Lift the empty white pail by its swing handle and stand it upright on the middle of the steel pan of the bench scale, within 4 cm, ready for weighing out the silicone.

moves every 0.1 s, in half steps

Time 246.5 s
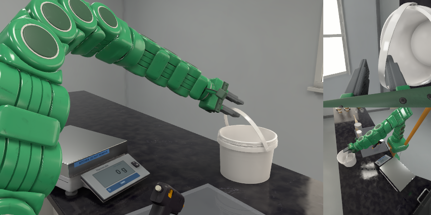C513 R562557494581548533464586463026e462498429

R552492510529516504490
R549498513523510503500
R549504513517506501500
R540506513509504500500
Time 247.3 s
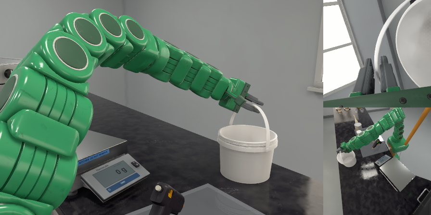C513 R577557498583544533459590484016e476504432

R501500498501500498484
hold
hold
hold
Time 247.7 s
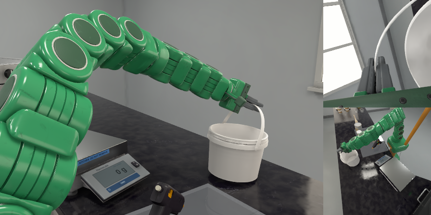C513 R577557498584544533460590484006e475505432

hold
R500494500
R500484500
R496474500
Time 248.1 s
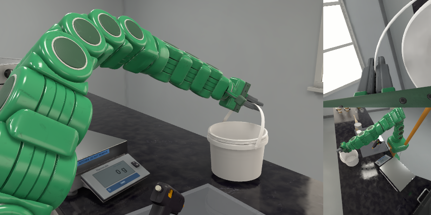C513 R577556498584543533460590484006e475504431

R493464501
R491464500
R489468500
R491478500
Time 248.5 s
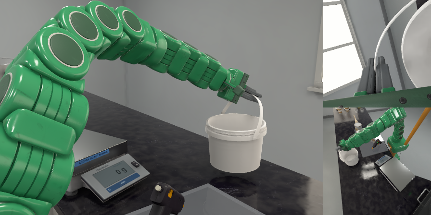C513 R576550498584544533460590484006e474499430

hold
hold
hold
R496498500499498502500
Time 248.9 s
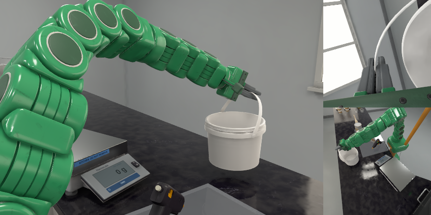C513 R575548498584544533460590484006e474498430

R484492502499496502500
R469484506499492502500
R452474510499488502500
R435468513498484504500
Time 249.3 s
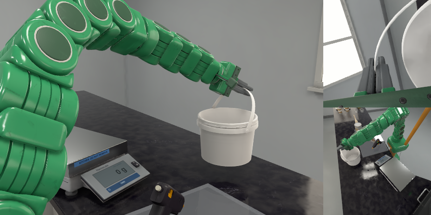C513 R569545499581544538460590481006e470494427

R418460519498478504500
R405454522498476504500
R399458522496474505500
R397464521496474505500
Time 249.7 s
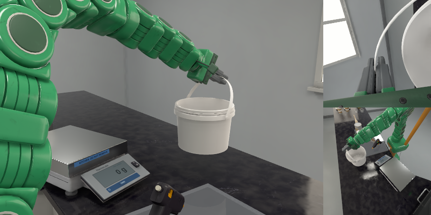C513 R546535504571547552462588472006e460483420

R395466522498474506500
R393468521498474506500
R391478520496474505500
R388486521497472503500
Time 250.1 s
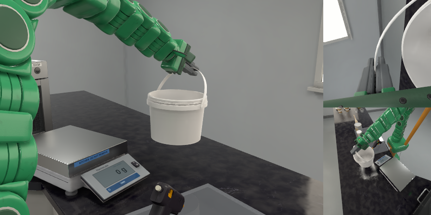C513 R523529508559550564466587463006e453474411

R387490523497472503500
R386492522497472503500
R386498520497472503500
R385502518496472505500
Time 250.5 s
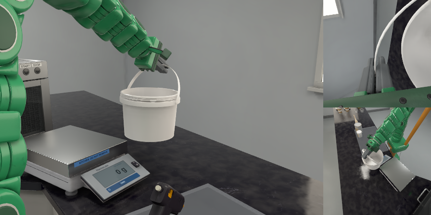C513 R499528512544552573473586456006e447470404

R385506518494472504500
R385504518495472502500
R385502518495472502500
R386502516497472503500
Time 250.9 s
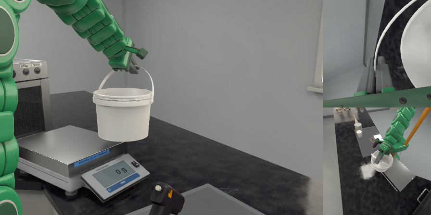C513 R474529516528555579482583448006e445468401

R384502515497472503500
R387502514497474503500
R386502512497474501500
R387504510497474501500
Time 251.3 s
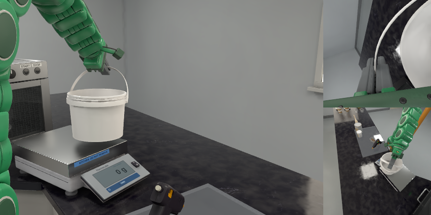C513 R449530518512557581491582444006e442468401

R389504509498474499500
R394504508500474500500
R408506506499478502500
R426508505499482502500
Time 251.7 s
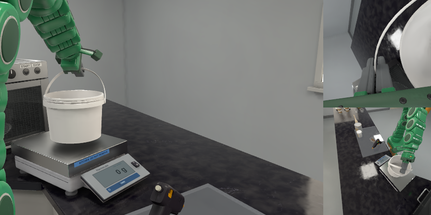C513 R429532520500557582500582443006e438469402

R453516503500488500500
R475524502500494500500
R491524500
R498518499
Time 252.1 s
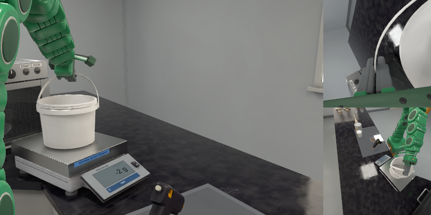C513 R422536520495557582503582443006e436471404

R501510498
hold
R502504501
hold
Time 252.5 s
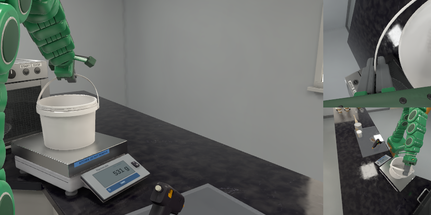C513 R422537520495558581504582442006e436471404

R500498500500500500500
hold
hold
hold
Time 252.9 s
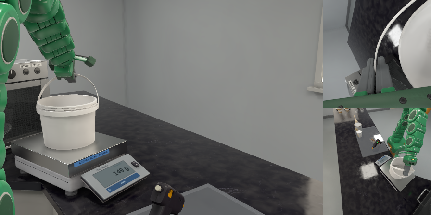C513 R422537520495558582504582442006e436471404

hold
R500500500500500500517
hold
hold
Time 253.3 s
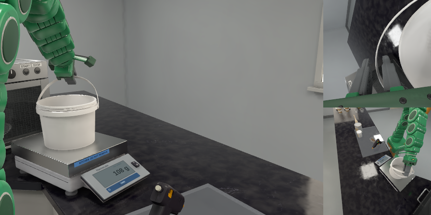C513 R422537520495558581504582442023e436471404

hold
R501500498500500500516
R501498494
R503492488500500500521
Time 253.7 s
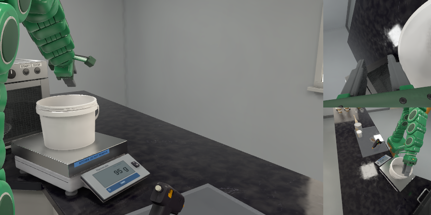C513 R422536519495558582504582442046e436471404

R503480473
R504462456500500500525
R504446441
R503440432500500500521
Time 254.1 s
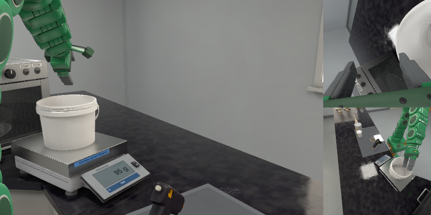C513 R423528509495557582504582443086e438467394

R503440432
R504444441
R502458455
R500470470
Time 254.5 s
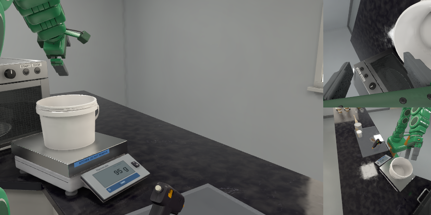C513 R424517497495557582503582443094e441461379

R500484485
hold
hold
hold
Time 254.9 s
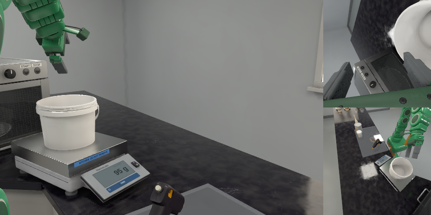C513 R424516496495557582504582443094e442461377

hold
hold
hold
hold
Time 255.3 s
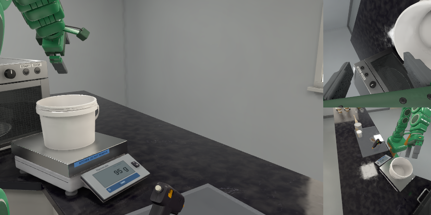C513 R424516496495557582504582443094e442461377

hold
hold
hold
hold
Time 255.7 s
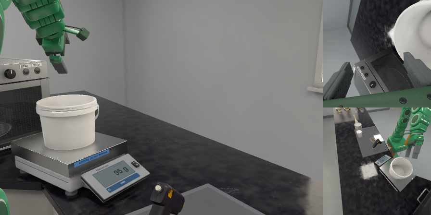C513 R424516496495557582504582443094e442461377

done
